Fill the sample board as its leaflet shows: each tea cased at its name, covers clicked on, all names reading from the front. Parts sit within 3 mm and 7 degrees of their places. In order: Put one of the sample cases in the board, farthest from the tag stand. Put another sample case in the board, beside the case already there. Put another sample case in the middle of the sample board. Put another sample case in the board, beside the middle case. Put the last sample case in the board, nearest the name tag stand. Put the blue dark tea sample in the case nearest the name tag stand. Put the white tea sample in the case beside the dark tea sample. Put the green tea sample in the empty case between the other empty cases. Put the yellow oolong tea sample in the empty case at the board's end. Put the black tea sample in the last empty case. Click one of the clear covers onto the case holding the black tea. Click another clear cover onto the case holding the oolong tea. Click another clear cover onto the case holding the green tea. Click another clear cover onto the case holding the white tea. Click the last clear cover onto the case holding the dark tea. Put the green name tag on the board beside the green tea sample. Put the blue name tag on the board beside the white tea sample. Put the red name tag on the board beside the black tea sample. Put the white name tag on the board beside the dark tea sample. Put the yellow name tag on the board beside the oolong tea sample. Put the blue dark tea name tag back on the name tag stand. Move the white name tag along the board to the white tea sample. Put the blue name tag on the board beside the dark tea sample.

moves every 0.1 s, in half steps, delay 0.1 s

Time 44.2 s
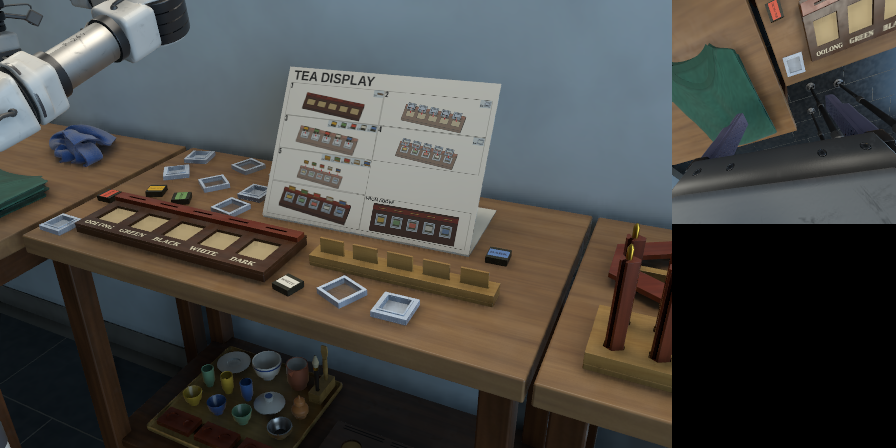C527 R344582539500600501582500442110e429538507

hold
B503497499
B511489498
B520479496
B526472495
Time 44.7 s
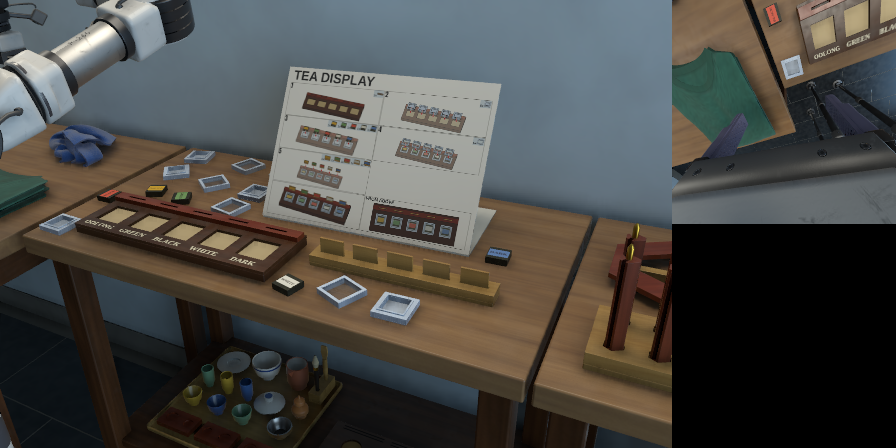C527 R348582540500600501582500442110e431538507

B528470494
B525474495
B518482496
hold
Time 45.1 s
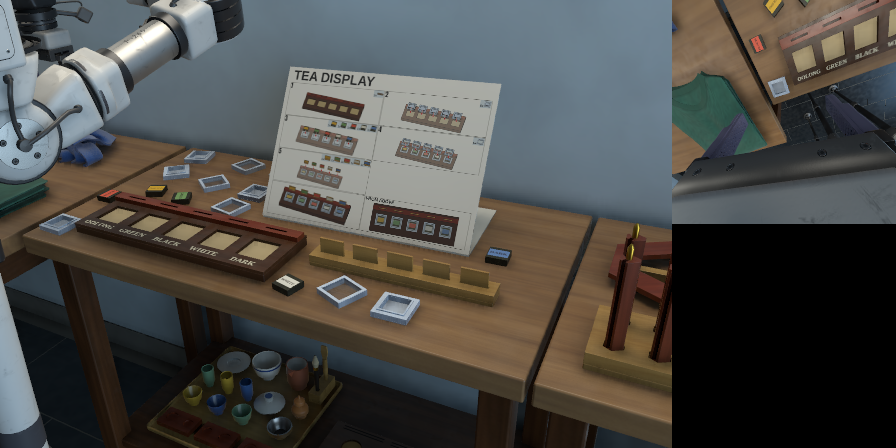C527 R368582542500600501581501441110e449538508

hold
hold
hold
hold
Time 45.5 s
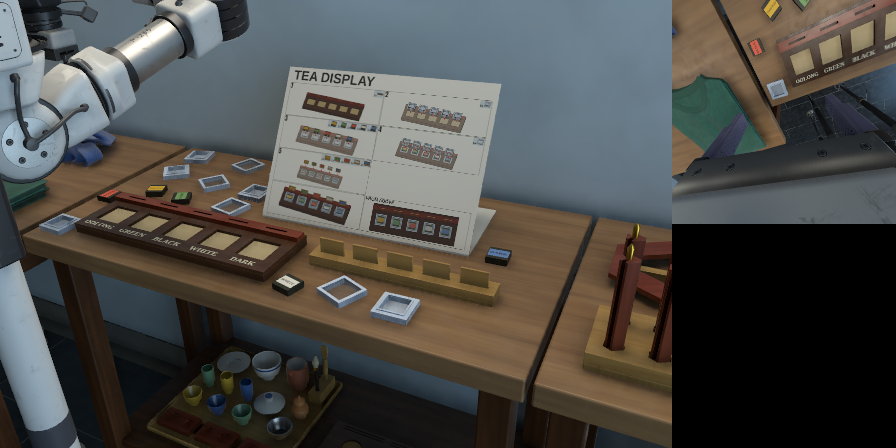C527 R368582542500600501581500441110e452538508

hold
hold
R492520497500498500460
R484544496500498500460
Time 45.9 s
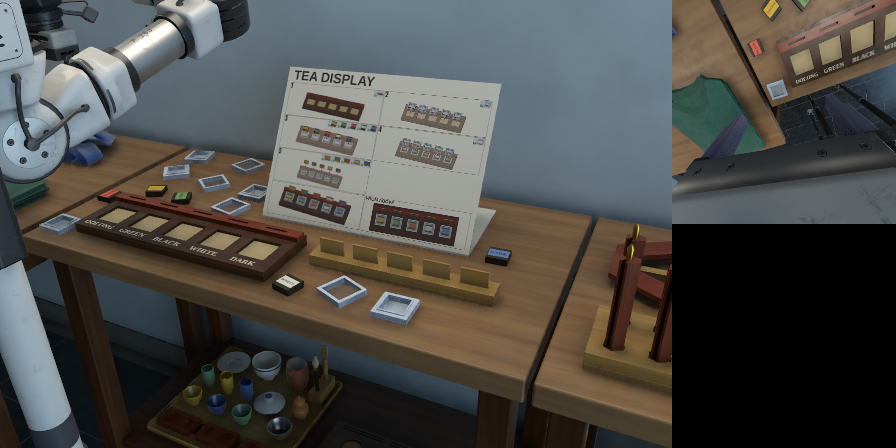C527 R369582542500600501581501441110e452538508

R476568493500496500460
R472582491500496500500
R469590491500496500460e484534521
R472590491500496500473
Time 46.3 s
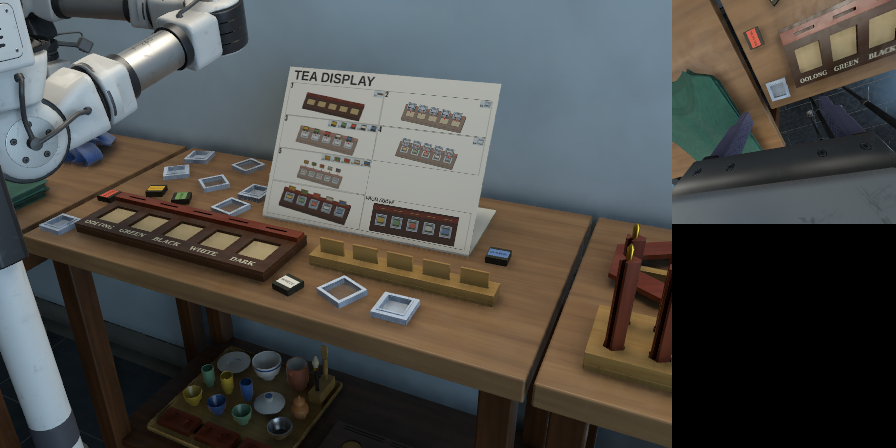C527 R363597540500600500582500443086e450544512

R473590490500496500500
R476592493500496500500
R477594494500494500500
R482592496e486544514
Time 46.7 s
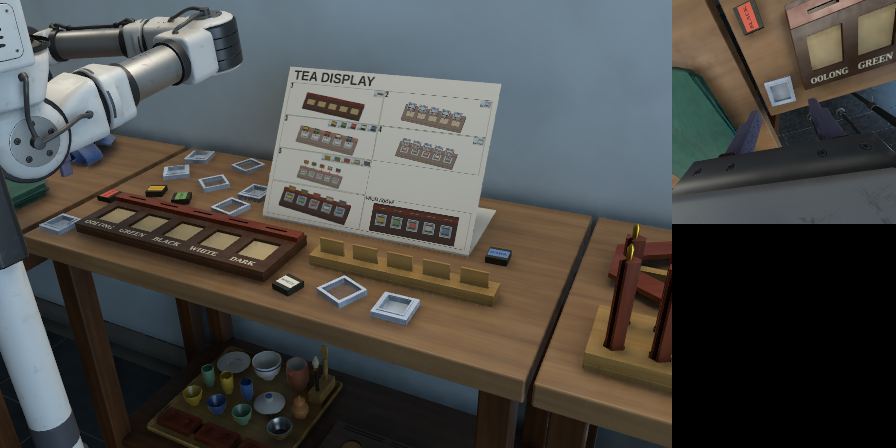C527 R358617539500600500584500446066e446553516

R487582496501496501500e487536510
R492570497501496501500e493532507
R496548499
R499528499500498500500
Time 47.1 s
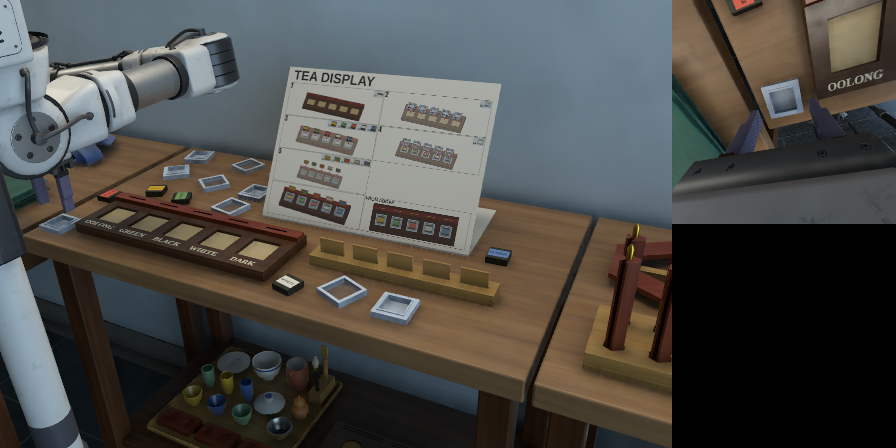C527 R355634538500600500586500448066e443562519

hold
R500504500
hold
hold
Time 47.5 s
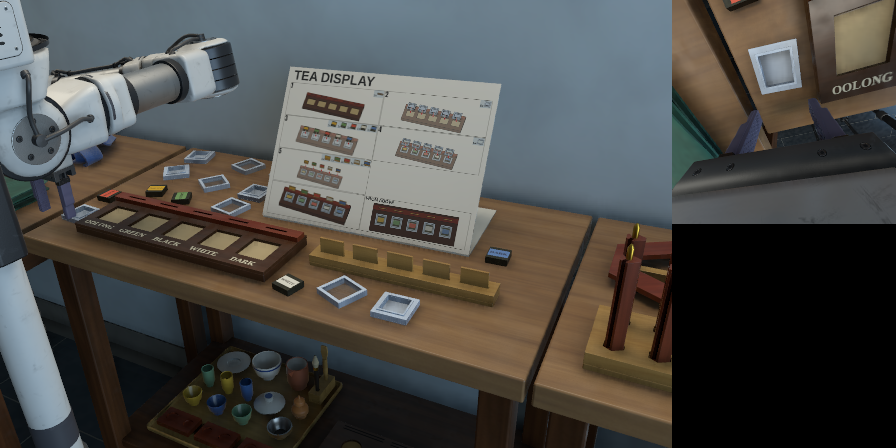C527 R355636538500600500586500449066e443564519

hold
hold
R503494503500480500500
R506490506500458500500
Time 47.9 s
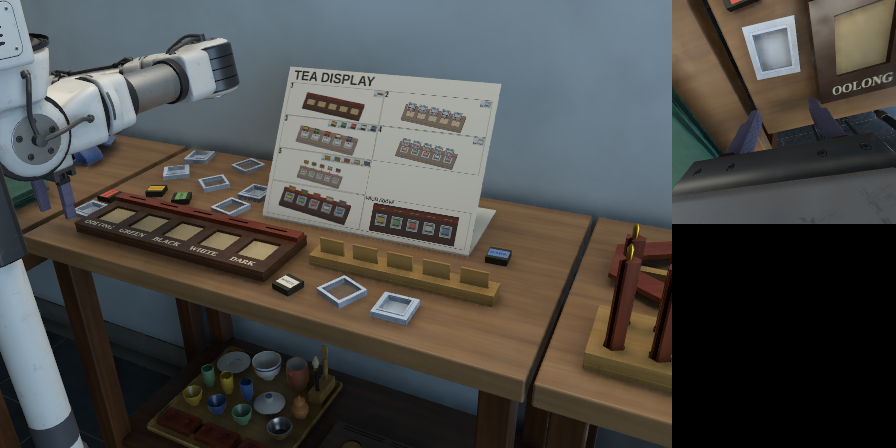C527 R355636538500600500587500450066e443564519

R511490514500442500500e506488497
R514492520500436500500
R515494524500432500500
R517498526500430500500
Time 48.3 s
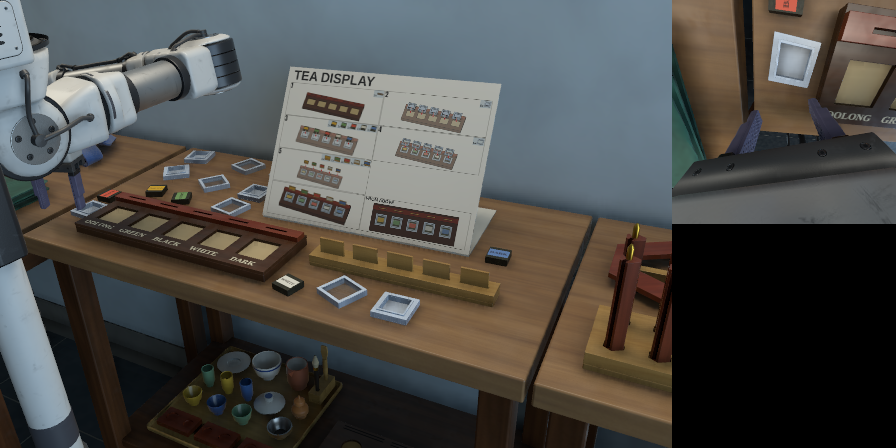C527 R358634541500600500600500491066e444562518

R518500527500430500500e509492494
R518500527500432500500e507490496
R517500526500432500500e506494494
R517504523500430500500e503498497
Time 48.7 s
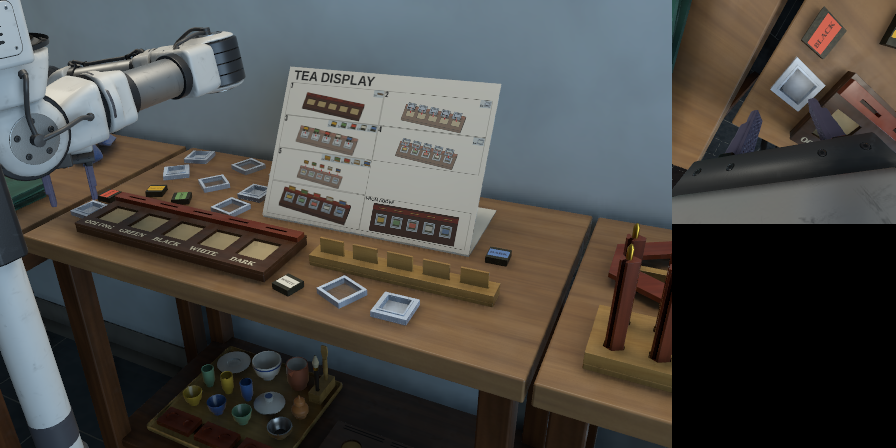C527 R361634547500600500591500541066e446561517

R515508521500434500500e507502496
R513506518500442500500e506500497
R507508510500456500500e500504500
R504506504500470500500e500504500
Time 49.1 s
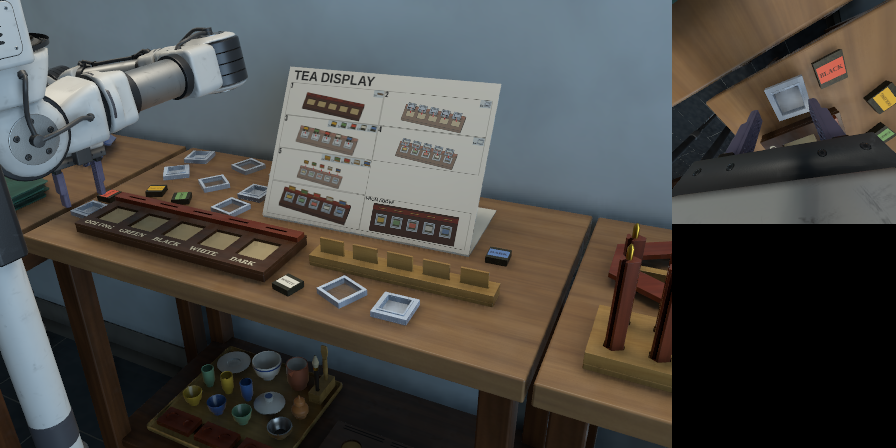C527 R364635551500600500567500575066e447561516

R501504501500484500500
hold
hold
hold
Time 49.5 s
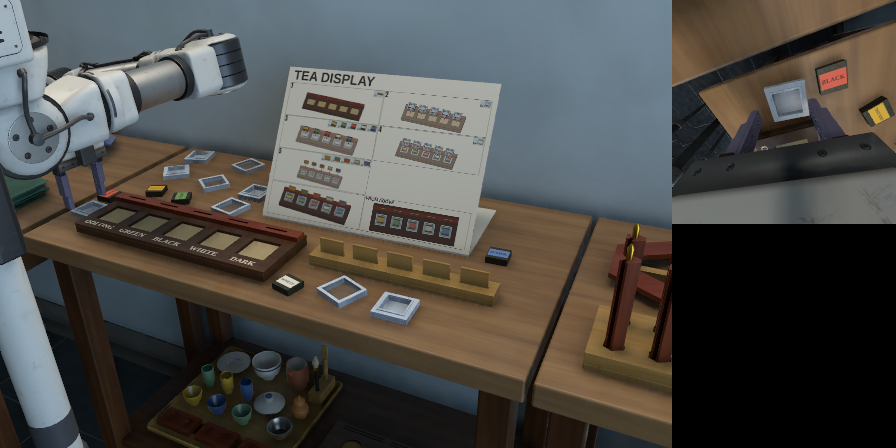C527 R364636551500600500555500584066e447562516

R503514506
R504528510
R503530509
R500522503
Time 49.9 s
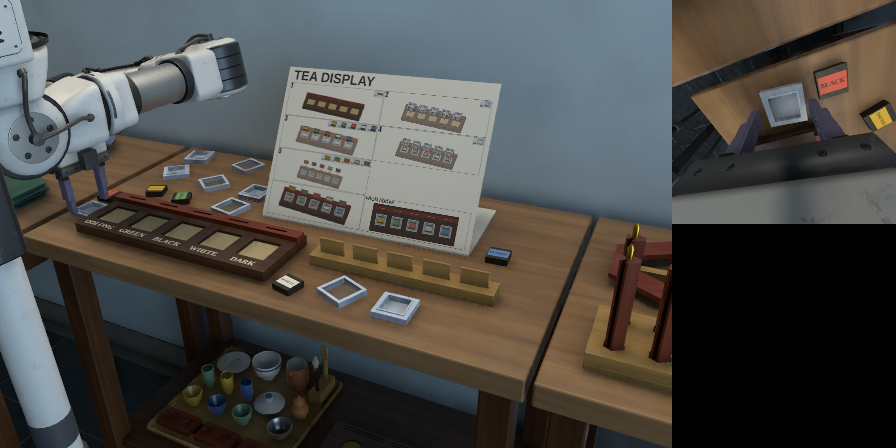C527 R365640553500600500555500583066e447564517

R500512500
hold
hold
hold
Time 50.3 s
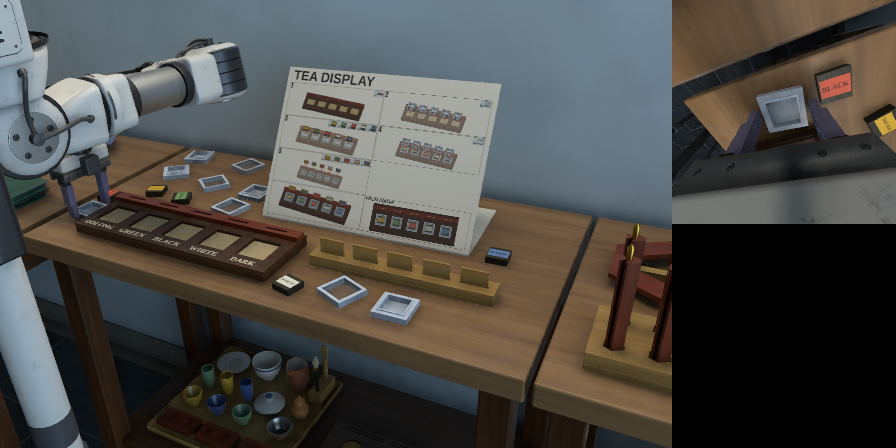C527 R365642553500600500555500583066e447565517

R500500500501500499482
hold
hold
hold
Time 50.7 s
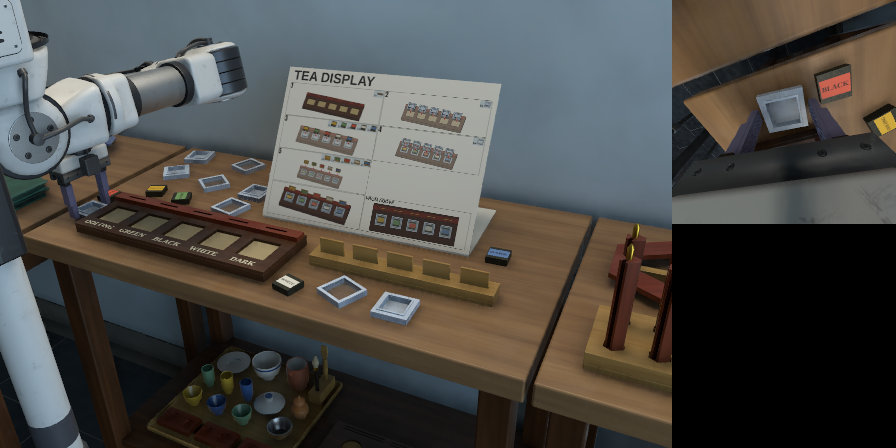C527 R365642553500600501555499583066e447565517

hold
hold
R500490500
R500474500
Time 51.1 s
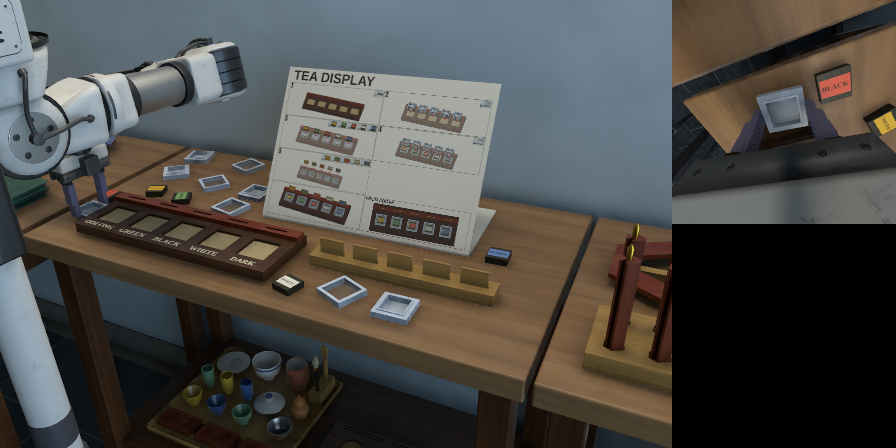C527 R365642553500600501555499583057e447565517

R506452494499498501500e513472493
R518436485499496501500
R541440468500494500500
R564460448500492500500e567474445
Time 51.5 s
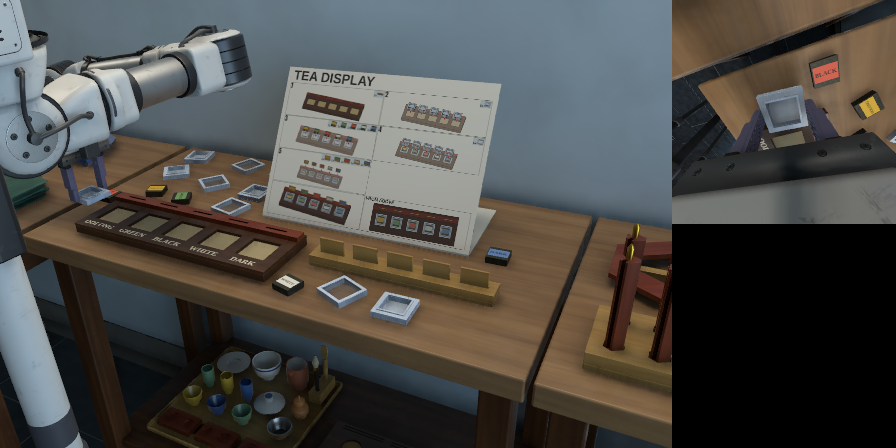C527 R367633551500600501554500584057e449560515

R574488441500492500500e570484437
R570512445499494499500e561496440
R548524461499494499500e540504458
R524526479e518506479
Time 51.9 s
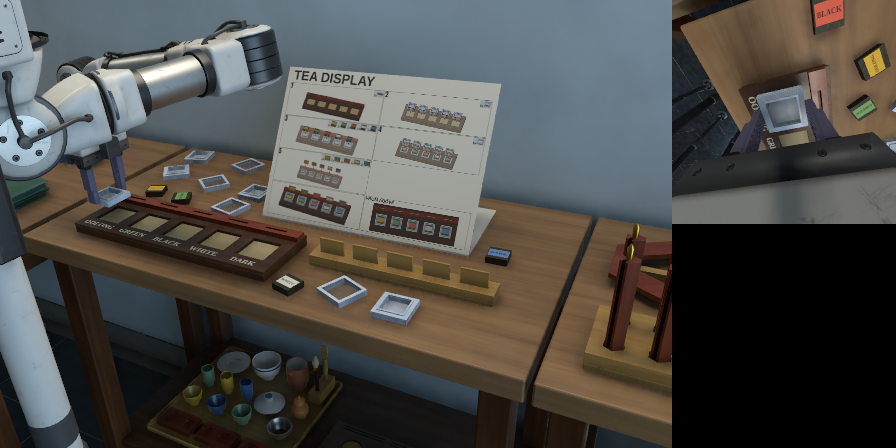C527 R382630539500600501549499587057e463557503

R509518492500498500500e509506492
hold
hold
hold
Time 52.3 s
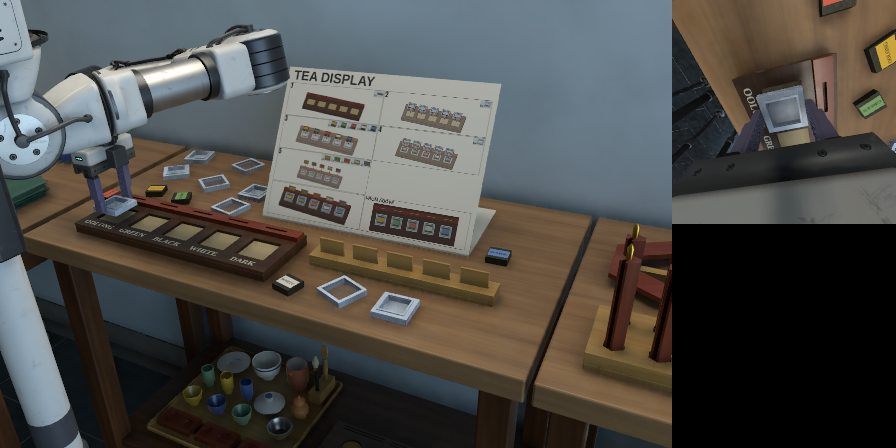C527 R384633537500600501548499588057e466558500

hold
R500508503
R500516503
R499518501
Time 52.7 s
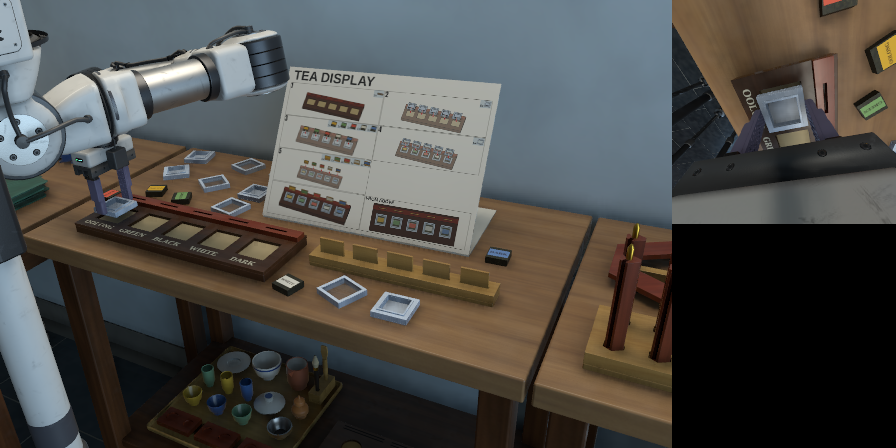C527 R384634538500600501548499588057e466558500

R499514501
R500512500
R500512500
R500508500
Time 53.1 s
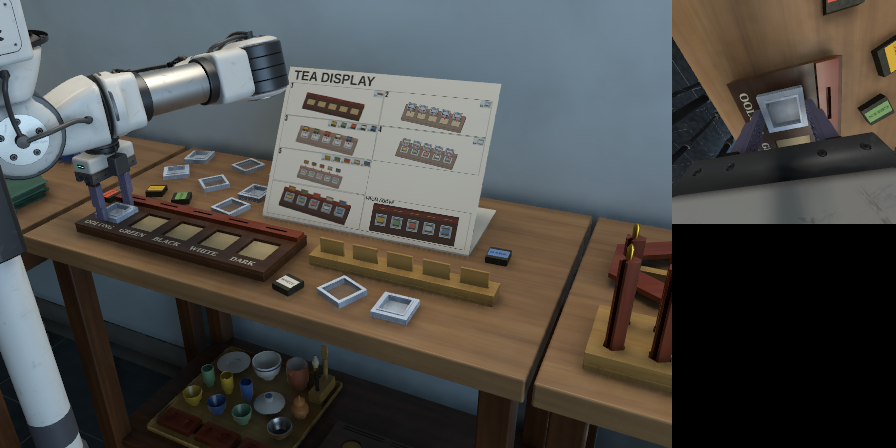C527 R384637538500600501548499588057e465560500

hold
hold
R500500500500498500510
R500500500500498500509
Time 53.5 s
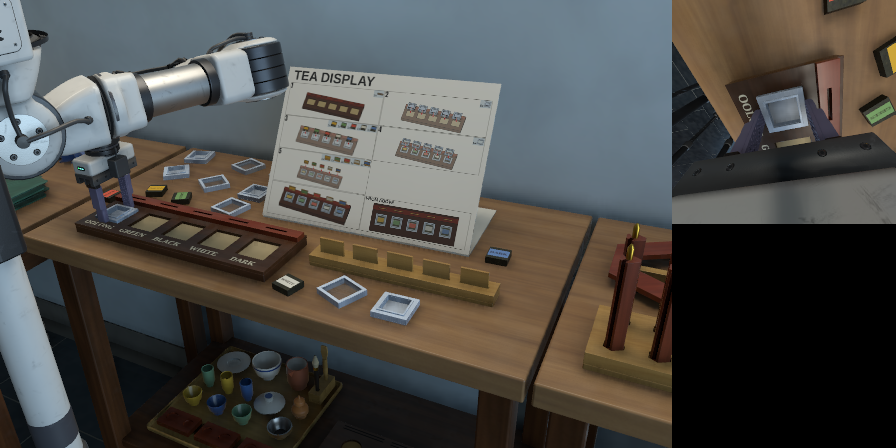C527 R384638538500600501548499588057e465561500

hold
hold
hold
hold
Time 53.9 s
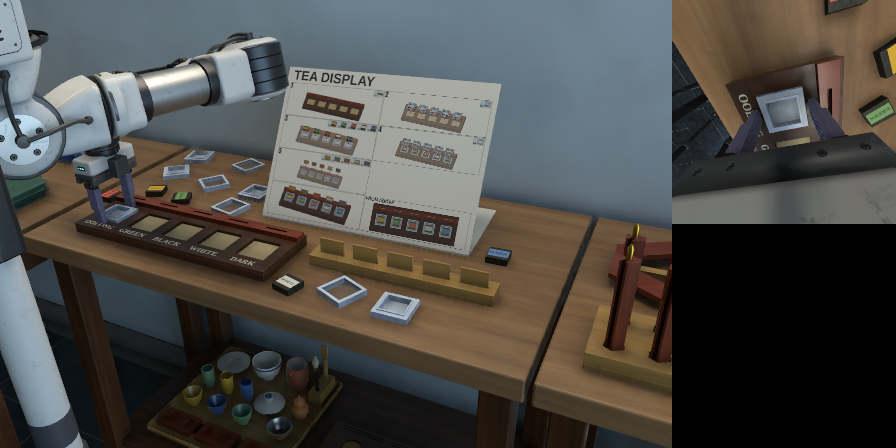C527 R384638538500600501547499588066e465561500

R500492500
R500478500
R506468514501508501500
R511466540501522504500
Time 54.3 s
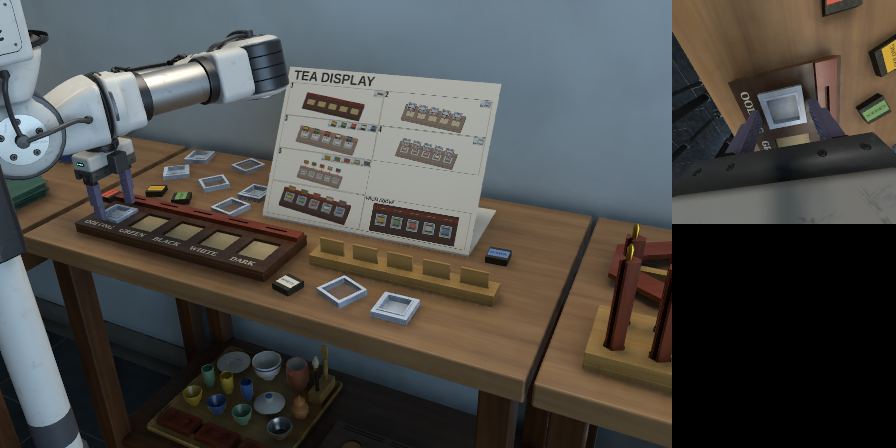C527 R384635538500600501547499588066e465560500

R519474565501532504500
R525484582501538504500e491494508
R526492592504538504500
R526494595506538503500
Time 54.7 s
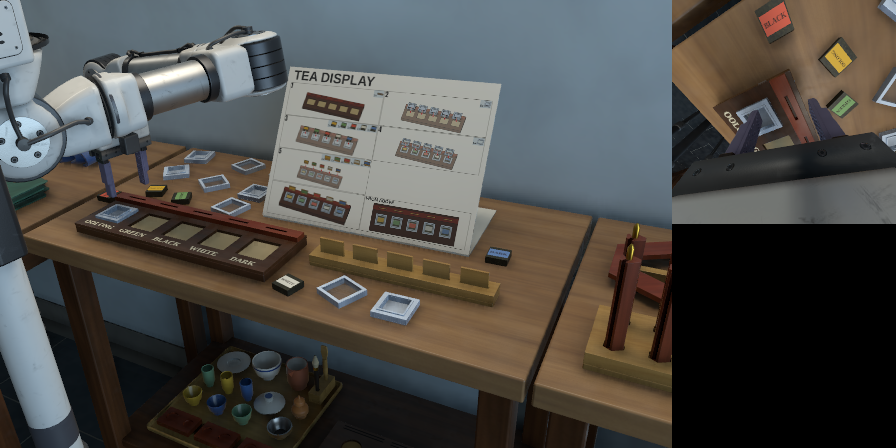C527 R389630553497600503567500574066e465558500

R526498595507538504500
R528502593507538504500e482510521
R529502595506538503500e477506525
R529502595506538503500e472504528
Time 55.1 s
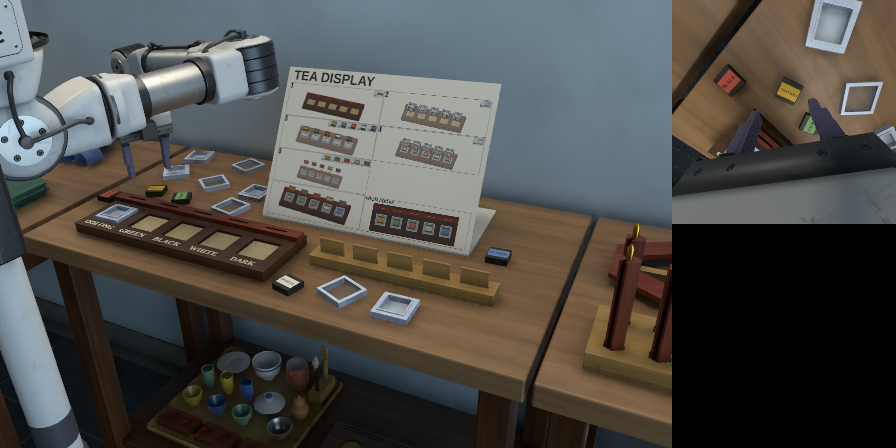C527 R394629573496600507585500552066e462561504

R528502593507538501500e470506530
R526500595507538501500e469506531
R526500595507538501500e463508534
R526502595507538501500e455510534
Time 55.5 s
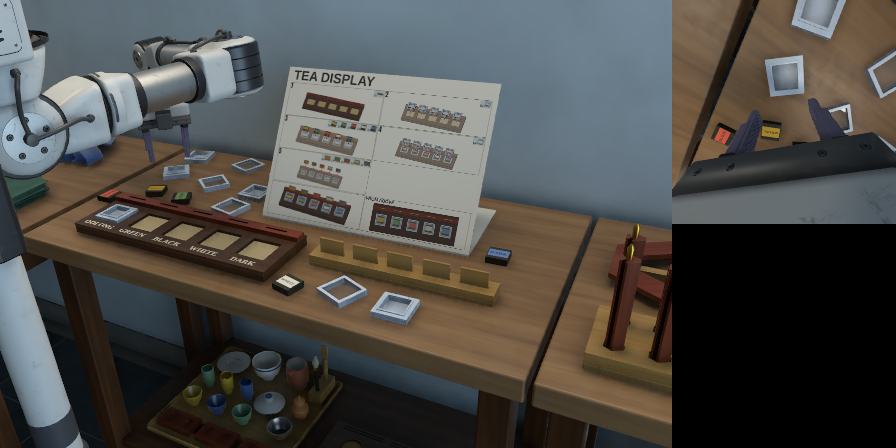C527 R400629593496599512596500526066e455562511

R526504595508538500500e446506539
R526510595508538500500
R526518586507538499500
R522524574507534499500
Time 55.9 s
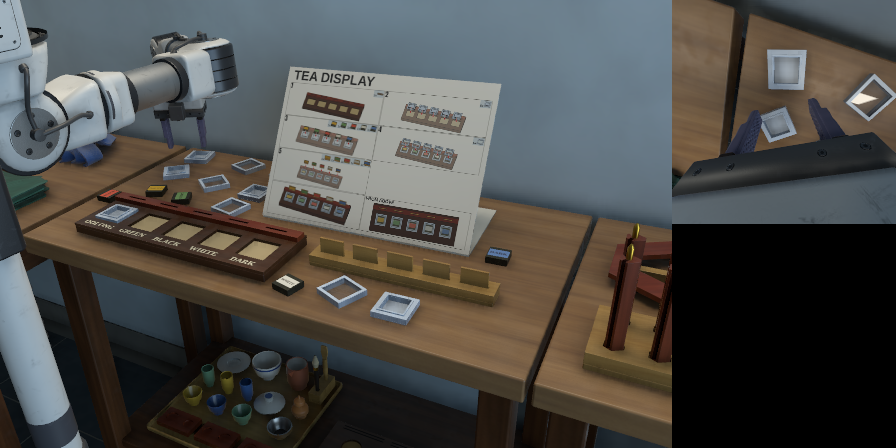C527 R405630611499599517600501502066e443564519

R515526552507528499500
R508522528506522497500
R503516511503514497500
hold
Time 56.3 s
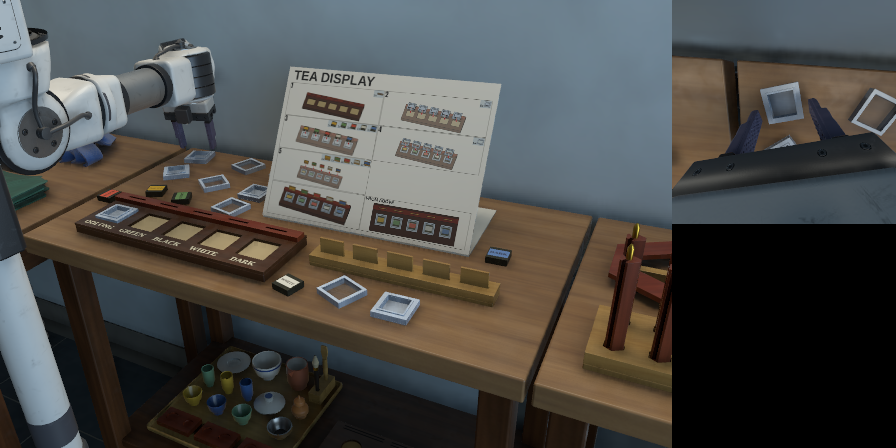C527 R409635623504598520598500480066e432568524

hold
hold
R497514503
R496526504501500501500
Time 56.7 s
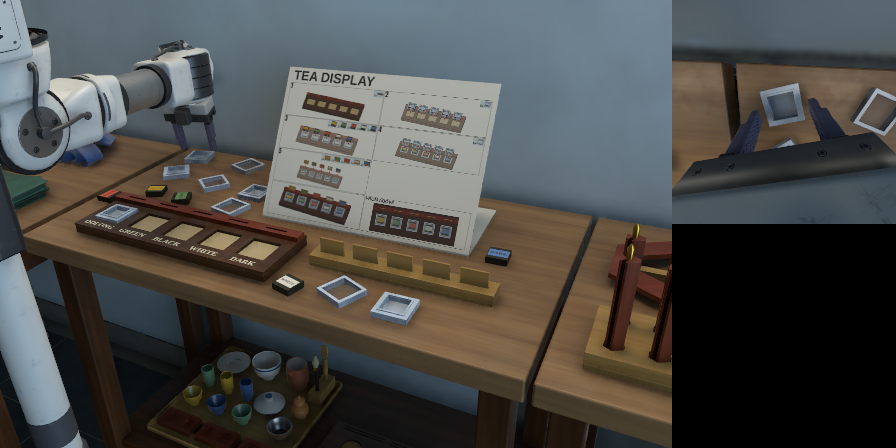C527 R409636623505598521598500478066e431568525

R497528503
R500520500
R500510500
R500504500
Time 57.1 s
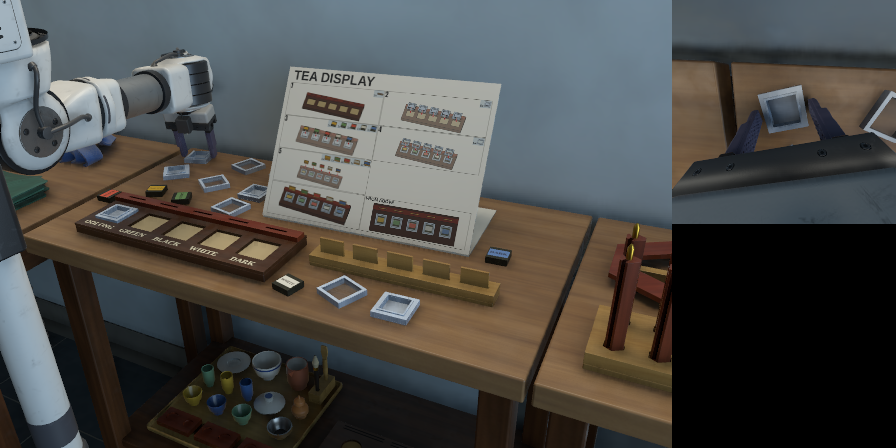C527 R408641624504598521598501478066e430571525

hold
R500500500
R500498500500500500482
hold
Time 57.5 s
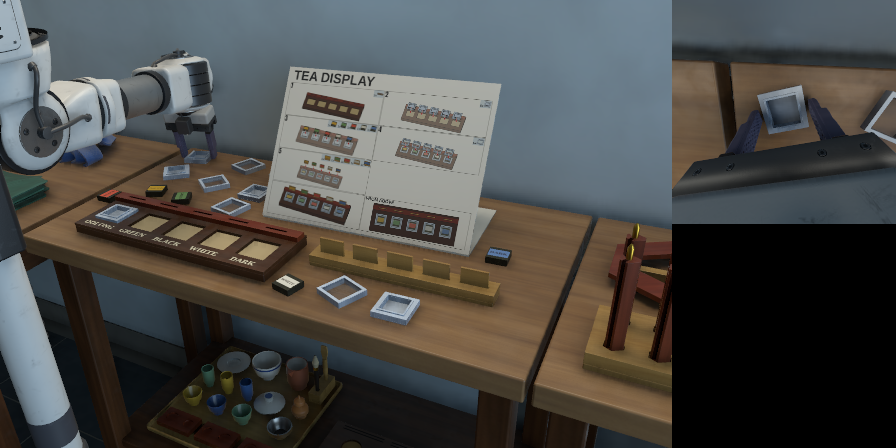C527 R408641624504598521598501478066e430572525

R500500500
hold
hold
hold
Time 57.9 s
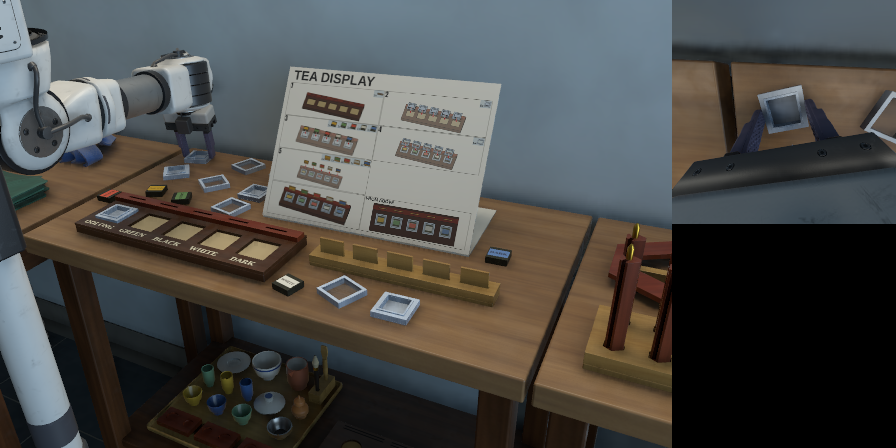C527 R408641624504598521598501478057e430571525

R500498500
R500488500
R500472497
R499454482500502500500
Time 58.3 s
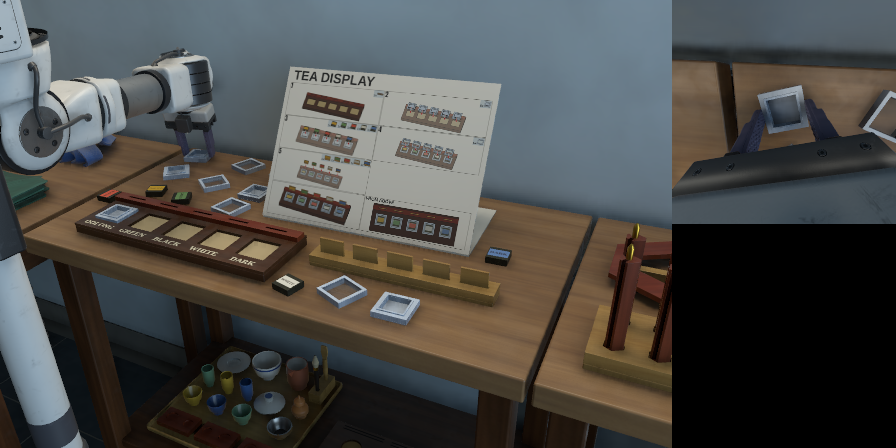C527 R408639624504598521598501478057e430571525

R497444458500506500500
R496452428500508500500e579462461
R495466404499508501500
R493482394499508501500
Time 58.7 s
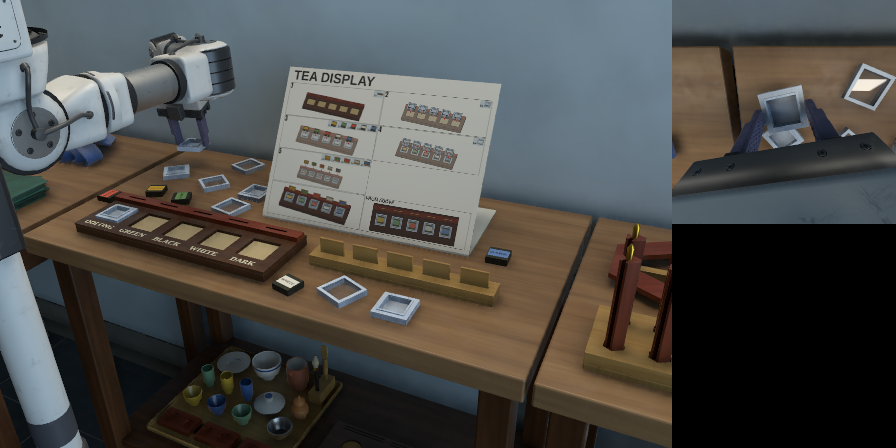C527 R407629612505597522597500474057e442565520

R494494391497508500500
R492498390497508500500e562486449
R492500390499508501500e558486448
R492502390499508501500e553492448
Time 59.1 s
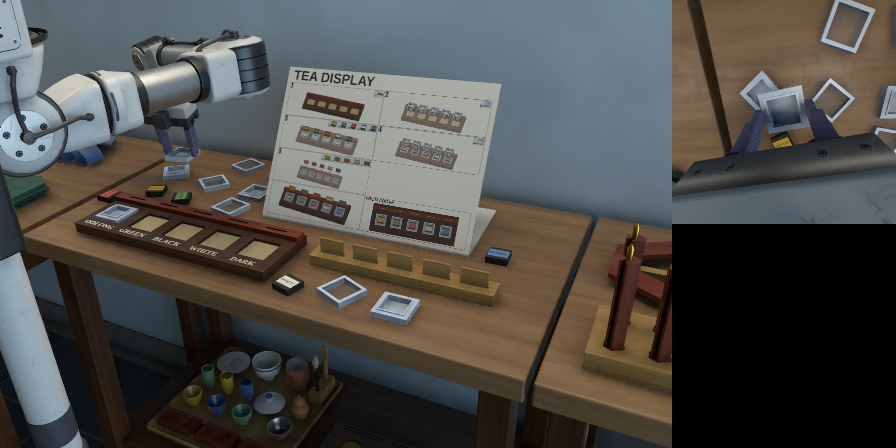C527 R406628589507597521595500468057e458561508

R494500391497508500500e546494449
R494502391497508500500e541494451
R492502390499508501500
R492502390500508500500
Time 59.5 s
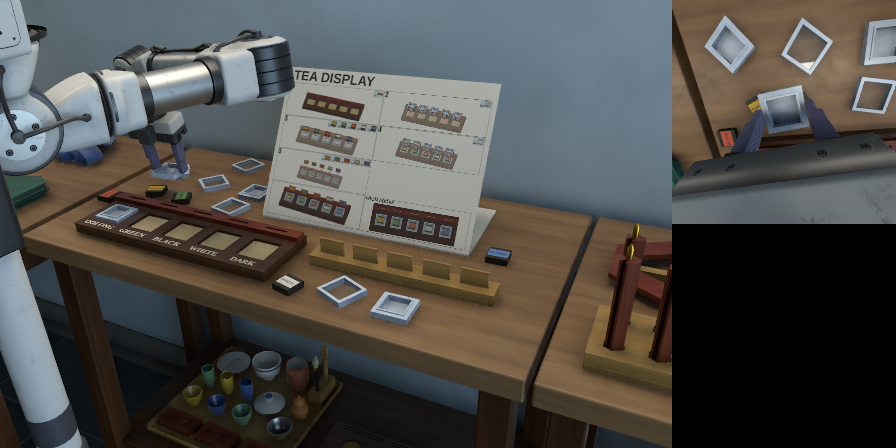C527 R405628569508598521593501463057e468560497

R492502390499508499500e530492453
R494504391497508500500e527490456
R492508392497508500500e524496456
R492512404499508501500e520504463
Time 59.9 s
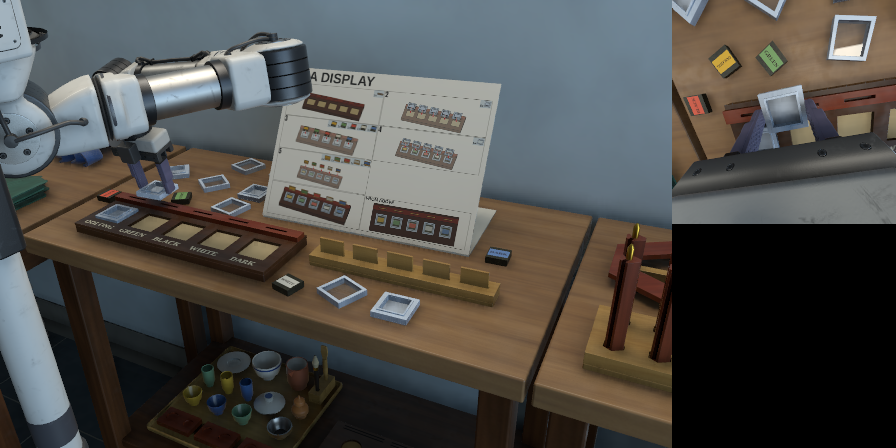C527 R404628543509598520590500457057e475559486

R495518421497508500500e516512470
R497516449e509504483
R499518473500504500500
R499508490500502500500
